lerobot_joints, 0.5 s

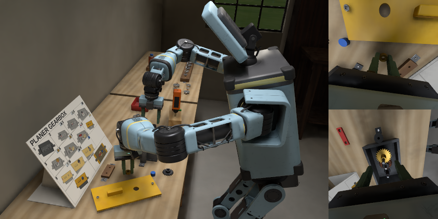R joints 122 17 -109 94 -77 74 -16, 472 -43 141, 1 0 -100, -100 0 -1, 62. L joints 103 39 -104 91 86 -73 166, 514 221 27, 0 0 -100, 92 38 0, 22. Torso joints 474. Base. Camera 231 1200 815, 13 -89 -44, -99 -16 4
{"right_j1.pos": 121.6, "right_j2.pos": 16.7, "right_j3.pos": -109.4, "right_j4.pos": 94.2, "right_j5.pos": -77.3, "right_j6.pos": 74.0, "right_j7.pos": -16.4, "right_grip.pos": 56, "left_j1.pos": 102.9, "left_j2.pos": 38.9, "left_j3.pos": -104.2, "left_j4.pos": 91.0, "left_j5.pos": 86.1, "left_j6.pos": -73.1, "left_j7.pos": 165.5, "left_grip.pos": 20, "t1.pos": 474.5, "forward.pos": 0.0, "left.pos": 0.0, "turn_left.pos": 0.0}

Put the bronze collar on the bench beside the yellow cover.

{"right_j1.pos": 121.6, "right_j2.pos": 16.6, "right_j3.pos": -109.5, "right_j4.pos": 94.0, "right_j5.pos": -77.4, "right_j6.pos": 74.0, "right_j7.pos": -16.0, "right_grip.pos": 56, "left_j1.pos": 101.2, "left_j2.pos": 38.4, "left_j3.pos": -104.4, "left_j4.pos": 90.0, "left_j5.pos": 84.9, "left_j6.pos": -71.7, "left_j7.pos": 165.3, "left_grip.pos": 0, "t1.pos": 474.3, "forward.pos": -0.2, "left.pos": 0.1, "turn_left.pos": 0.0}
